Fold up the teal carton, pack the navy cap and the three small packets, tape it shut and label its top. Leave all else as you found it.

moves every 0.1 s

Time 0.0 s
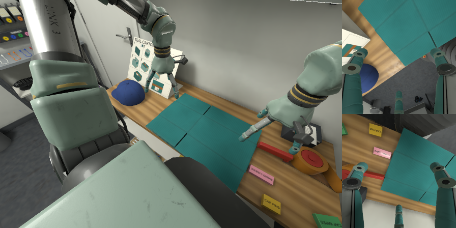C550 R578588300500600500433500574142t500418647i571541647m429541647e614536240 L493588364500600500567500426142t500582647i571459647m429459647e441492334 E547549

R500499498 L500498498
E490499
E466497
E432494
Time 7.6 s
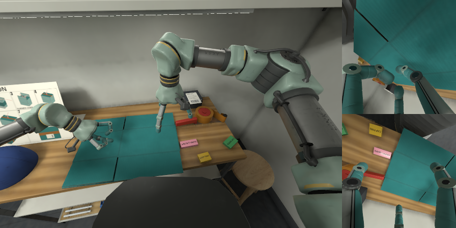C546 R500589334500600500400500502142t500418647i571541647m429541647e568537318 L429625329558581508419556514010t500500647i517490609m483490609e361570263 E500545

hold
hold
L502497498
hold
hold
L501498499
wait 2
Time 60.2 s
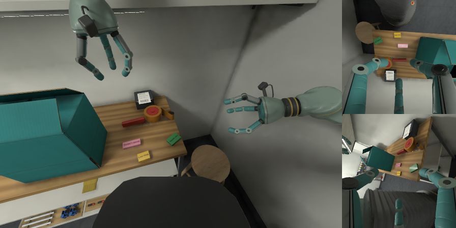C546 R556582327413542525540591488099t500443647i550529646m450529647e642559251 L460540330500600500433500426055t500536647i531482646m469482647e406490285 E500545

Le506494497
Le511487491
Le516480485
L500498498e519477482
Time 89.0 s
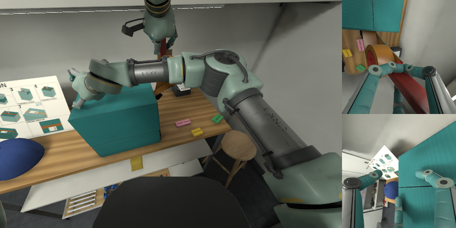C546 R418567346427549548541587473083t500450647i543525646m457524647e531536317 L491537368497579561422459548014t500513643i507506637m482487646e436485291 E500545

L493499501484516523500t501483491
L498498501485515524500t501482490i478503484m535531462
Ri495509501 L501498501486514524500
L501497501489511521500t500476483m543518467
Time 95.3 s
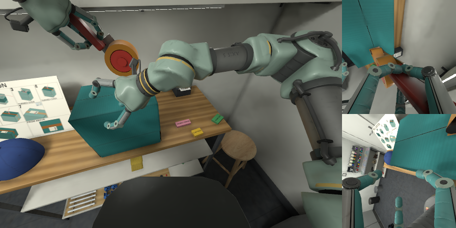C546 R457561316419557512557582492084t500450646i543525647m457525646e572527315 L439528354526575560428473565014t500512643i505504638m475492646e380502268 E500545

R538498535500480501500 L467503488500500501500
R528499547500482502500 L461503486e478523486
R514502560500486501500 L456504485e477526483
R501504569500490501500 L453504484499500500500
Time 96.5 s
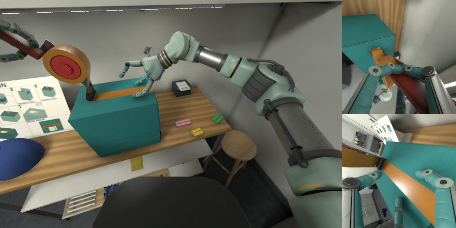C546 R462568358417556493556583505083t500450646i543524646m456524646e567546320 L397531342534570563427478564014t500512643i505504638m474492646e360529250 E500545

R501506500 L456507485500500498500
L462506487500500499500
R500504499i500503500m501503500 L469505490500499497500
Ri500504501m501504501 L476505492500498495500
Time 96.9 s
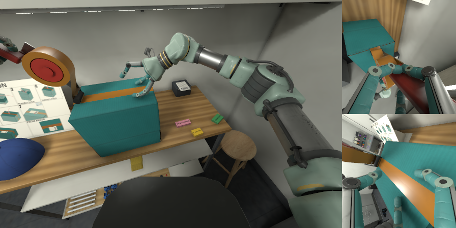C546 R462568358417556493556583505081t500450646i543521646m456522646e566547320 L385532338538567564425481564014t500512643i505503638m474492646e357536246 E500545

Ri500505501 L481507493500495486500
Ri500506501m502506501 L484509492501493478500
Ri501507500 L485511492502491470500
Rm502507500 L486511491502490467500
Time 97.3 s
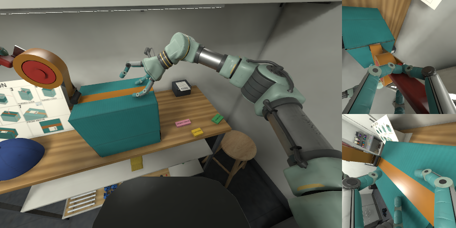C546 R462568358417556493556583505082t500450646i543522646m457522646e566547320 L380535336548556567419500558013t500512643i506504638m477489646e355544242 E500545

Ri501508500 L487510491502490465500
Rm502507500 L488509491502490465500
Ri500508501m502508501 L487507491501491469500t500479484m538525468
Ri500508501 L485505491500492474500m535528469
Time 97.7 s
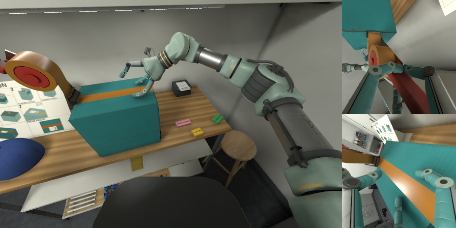C546 R462568358417556493556583505082t500450646i543523646m457523646e567547320 L377538334557538573418527551013t500512642i507505637m484484645e354556235 E500545

Ri500509501 L483505491500493480500
Rm501508500 L483507491500495484500i477502484m530530470
Ri499509500 L485511492500496487500t500479486i477500485m528533470
Rm501509500 L488514493500497489500i477499485m527533468
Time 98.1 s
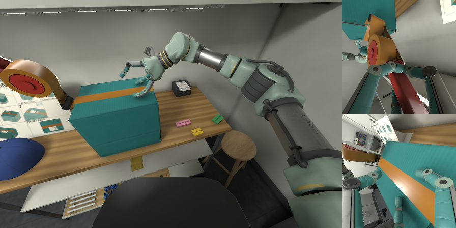C546 R462568358417556493555583505083t500450646i543524647m457524647e567547320 L371541332559526577422544545013t500512641i507507636m488483645e355562230 E500545

Ri499509500 L492515495m527534468
L495513497500498495500i477498486
Ri499509500m501509500 L498508498
L500503498500499497500i477497487m527535467
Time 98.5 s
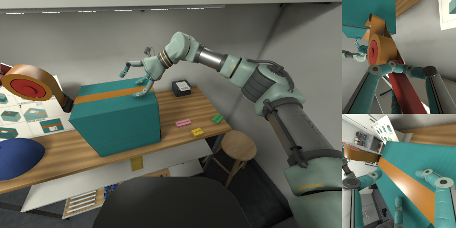C546 R462568358417556493555583505083t500450646i543524647m457524647e567547320 L369545331558523578423548543013t500512641i507507636m488483645e355565228 E500545

Ri499510500 Li477496487
Rm501509500 Lm527536466
Li478495488
Lm527536465
Rm501510500 Li478494488m527537465
Lt501478485i476495488m526538466
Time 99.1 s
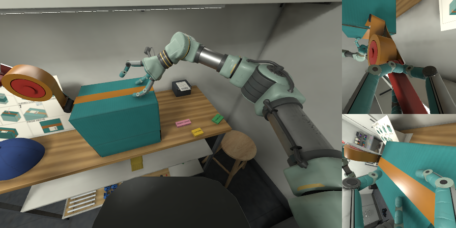C546 R462568358417555493555583505083t500450646i543524647m457524647e567547320 L369545331558523578424549543013t500512641i507507636m488483645e355566227 E500545

L502498500t501478484i476494487
Lt501478485m525539465
Ri498510500 L503497501t501479486i476493488
L502497500t501479486i476492488m524540465
Lt501479486m524541465
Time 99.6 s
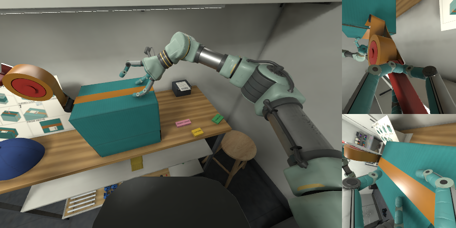C546 R462568358417555493555583505083t500450646i543524647m457524647e567547320 L369545331558523578424549543013t500512641i507507636m488483646e355566227 E500545

Lt501479486i476491488
Lt502478485m523542464
Ri498510500 Lt502478485i475490488
L502499498500499497500t502478485
L503501497497496495500t500479486i479488492m525540465
L505503496495493492500i479487492
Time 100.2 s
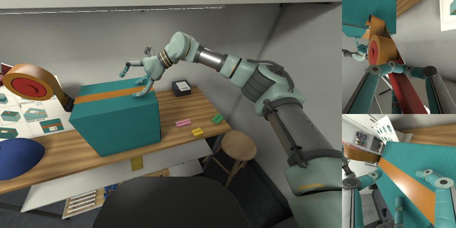C546 R462568358417555493555583505083t500450646i543525647m457524647e567547320 L369546331558523578424549542013t500512641i507507636m488483646e355566227 E500545

Rm501510500 L508504496493491490500e502511493
L510503497494490489500t501477484i476489489m524542464e503514492
Ri498511500 L512501498497490488500t501477484i476488489
L511500499500490487500t501478485i475488489
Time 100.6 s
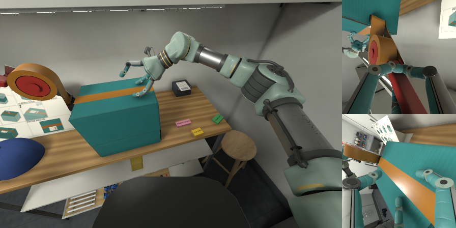C546 R462567358417555493555583505083t500450646i543525647m457525647e567547321 L371547331552523582426560530012t500512641i507507636m488483646e356570224 E500545

L510500498502490486500t500479487i479486493m524541465
L508499498503492488500m524541464
L508498499503495490500t500479486i478484493
hold
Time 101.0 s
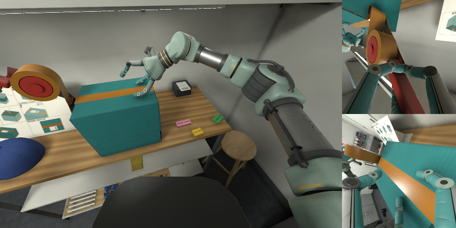C545 R463567359417556493555583505084t500450646i544526647m458526646e568547321 L373548331545517587429566524014t500513642i508508636m489483645e358575221 E500545

Ri497509500 Li478483493
hold
Rm500509500 Li477482493
Li477481493
Rm500509501 L505497500501501496500
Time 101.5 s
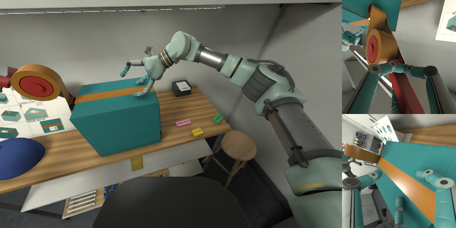C545 R463567359417556493556583505084t500450646i543526646m457526646e567547321 L373548331545517588429567523014t500513641i508509635m489483645e358575220 E500545

Ri496508501 L506495500501502498500
Rm500508501 L507495499500502499500i477480493m523541464
L507497499500503500500
Ri497508500 L507502499500503500500
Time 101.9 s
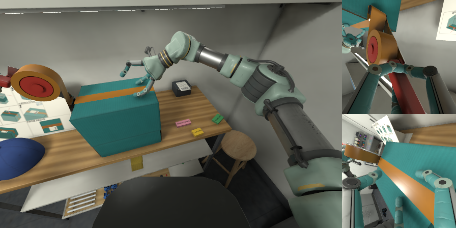C546 R463567359417556493555583505083t500450646i542525647m457525647e567547321 L373547330546519587428565524014t500513641i508509636m489483645e358573221 E500545

L507508499
L507513499501501499500
Ri498509499 L506515500
Rm501508500 L506514500501500498500e503511498
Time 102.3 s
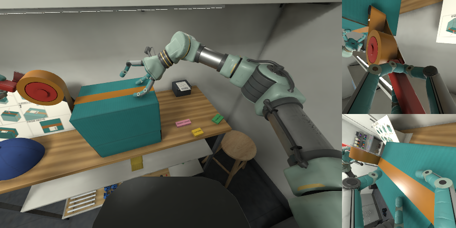C546 R463567359417556493555583505083t500450646i542525647m457525647e567547321 L374552330546521586426563525014t500513641i508508636m489483645e358574220 E500545

L505510500
L505506500
hold
hold
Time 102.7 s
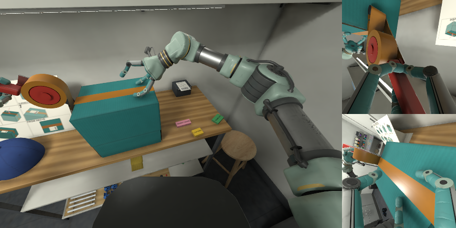C546 R463567359417556493555583505083t500450646i542525647m457525647e567547321 L374554330546521586426562524014t500513641i508508636m489483645e358576219 E500545

hold
Ri499508499 L508494502500501500500
L514490503498501504500
Ri499508500m501508500 L523482506496501511500
L530476508495500516500
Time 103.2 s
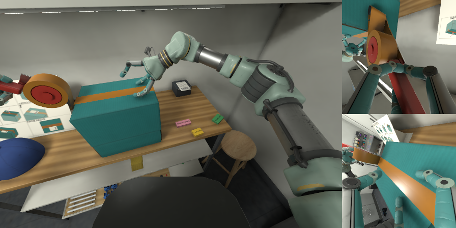C546 R463568359417556492556583505083t500450646i542525646m457525646e567547321 L376553331545525586423559524014t500513641i508508636m489483645e357573221 E500545

L530476508495500516500
L525479507496500513500
L517486504
Ri499508501
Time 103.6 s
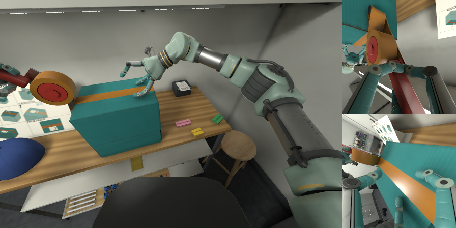C546 R463568359417556493555583505083t500450646i542525646m457525646e567547321 L383547333539538584413545521014t500513641i508508636m489483645e355564226 E500545

hold
Ri500508501m501507501
L504497500501500497500
hold
hold
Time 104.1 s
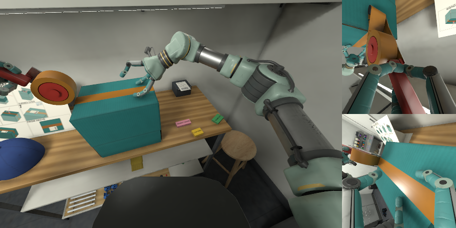C546 R463567359417556493556583505083t500450646i542525647m457525647e567547321 L384546333538540584412542520014t500513641i508508636m489483645e355563227 E500545

L498496499501503500500
L490494497501506504500
Ri501508500 L475489495501510511500
L464483492501514516500t501478485i473482489m523542463
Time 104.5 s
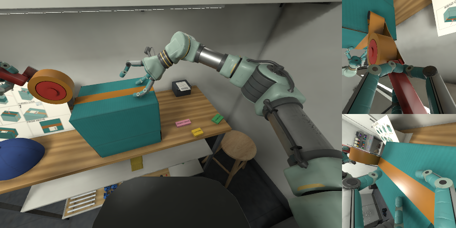C546 R463567359417556493555583505083t500450646i542525647m457525647e567547321 L383546333540541582411539523013t500512641i508507636m488483646e355561228 E500545

Rm502508500 L468468493501514517500t501479486
R500504499 L481452495500511515500t501479486
R501494498i501509500 L499435500499507512500t502479486
R506485497t500499500i502509500m500508500 L514428502498503510500t502479486i473484488m524542464
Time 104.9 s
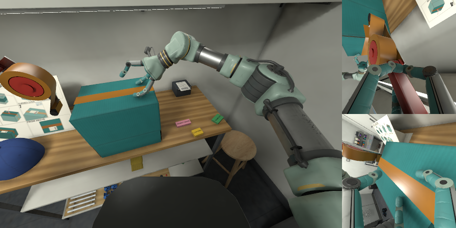C546 R463567358417556493556583505083t500450646i543526647m458526647e567546320 L373534331542549576409521536013t500512641i508507636m487483646e355552235 E500545

R521482493500502500500 L532435502498501508500t502479486i472484488
R538484488500504501500i503505500m498503500 L550449500498500508500t502479486e507461526
R553489483500505502500i501496500m498496500 L567466497499500508500t502479486e507467519
R560495480499506502500t500498501i501494500m497494500 L578478495499500509500t502479485i472484487
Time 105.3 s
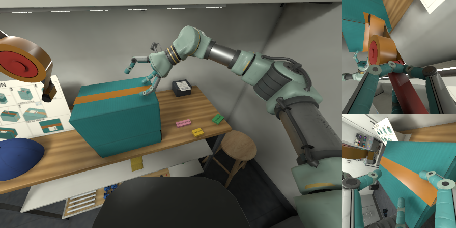C546 R471563355417556495556583503090t500450646i545532647m457531647e577544317 L386517331538555575408513537013t500512641i508507636m487483646e357539244 E500545

R563500480499506502500i500494500 L583487495499501509500t502478486
R562503480499506502500t500498500i501497500m498498500 L585492496498501509500t502478486
R562506480499506502500 L585493496498501509500t502479486i471484487
R562508479500506502500t500499500i501500500 L586493496498501509500t502479485i471484486
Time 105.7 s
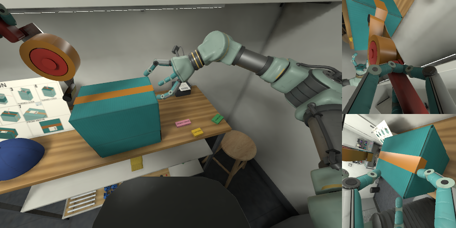C546 R490564350416554501554584498090t500447647i546526647m454526647e597547310 L411514331532560573407504537013t500512641i508507636m487483646e360529251 E500545

R562510479500506503500t500499500m499501500 L587493496498501509500t502479485e529449534
R562512478501507503500t500498500i501501500m498501500 L587493495498501509500t502479486i471485486
R562513478501507504500t500499500 L587493495498501509500t502479486
R561514478502507503500t500498500i502501500 L587493495498502509500t503479486
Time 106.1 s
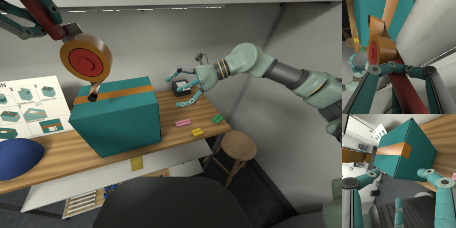C546 R509567343414551508550586495092t500446647i547527647m453527647e615552298 L438513329526565572408494538013t500512641i508507636m487483646e370512261 E500545

R561515479501507503500t500499500 L587493496498502509500t503479485i470485485
R560516479501507503500t500498500i502501500m498501500 L586493496497502508500t503479485
R560516479501507504500t500499500e541512445 L586493496497502508500t503479486e573448533
R560517479501507504500t500498500 L586493496497501508500t503479486
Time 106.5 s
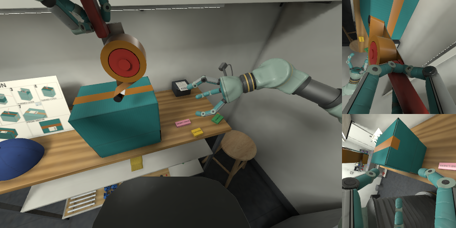C546 R527573337413547515547588492096t500444647i548528647m452528647e629557281 L464511328520570569409486540013t500512641i508506636m487483646e389495273 E500545

R559516479501506503500t500499500i501501500 L586493495497502509500t503479486i470486485
R558516479500506503500t500499500m499501500 L585493495497502509500t503479485i470486484
R554515480500506503500t500499500i501501500 L583493495497502508500t503479485
R548514482500505502500 L578494496498502508500t503479486
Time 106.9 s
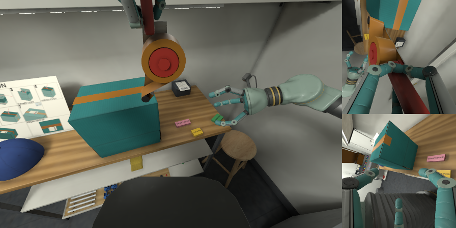C546 R546578331413544522543590490098t500443647i549529647m451528647e638559262 L491510327514574566412479542013t500512641i507506636m486484646e414482279 E500545

R537510486500504502500 L563495496498501506500t503479486
R525506490 L545495497499501504500t503479486
R513503494 L525496498t503479486m525542464
R505501497500501500500 Lt503479486
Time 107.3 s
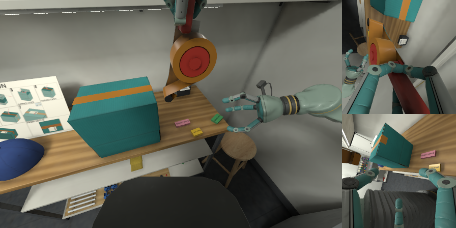C546 R555581328413542525540591488099t500442647i550529647m451529647e641559252 L508509326510576565414474544013t500512641i507506636m486484646e432477281 E500545

Lt504479485
Lt504479485
L499498498500500500500t504479486
Lt504479486
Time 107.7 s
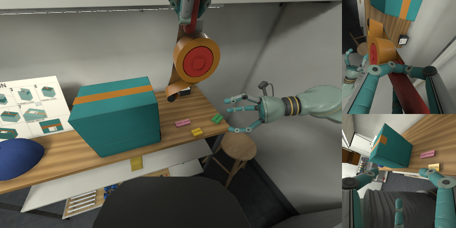C546 R556581328413542525540591488099t500442647i550529647m451529647e642559251 L509509326510576565414474544013t500512641i507506636m486484646e434477281 E500545

Lt504479485
L499497498t504479485
L498497498500500500500t504479485
R497498499 Lt504479486
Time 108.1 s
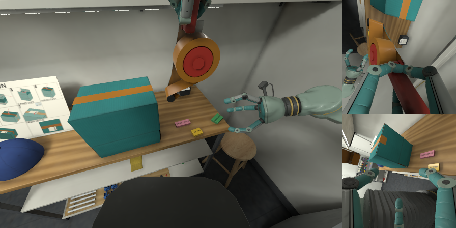C546 R556581328413542525540591488099t500442647i550529647m451529647e642559251 L509509326509576564414474544013t500512641i507506636m486484646e434477280 E500545

R496498499 Lt504479486
L499498498t504479485
Lt504479485
Lt504479486
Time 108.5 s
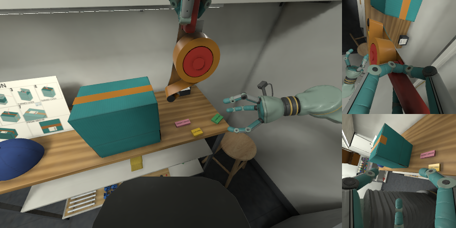C546 R556581328413542525540591488099t500442647i550529647m451529647e642559252 L509509326509576564414473544013t500512641i507506636m486484646e435477280 E500545

Lt504479486
Lt504479485
Lt504479485
Lt504479486 B501499500
Lt504479486 B504492501
Lt504479486 B508483501
Lt504479485 B514472502
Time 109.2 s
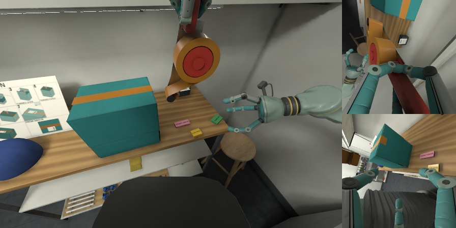C545 R556581328413543525541591488099t500442647i550529647m451529647e644559253 L509509327510576564414474544013t500512641i507506636m486484646e437477281 E500545

Lt504479485 B519463503
Lt504479486 B523454504
Lt504479486 B525448504
Lt504479486 B527444505
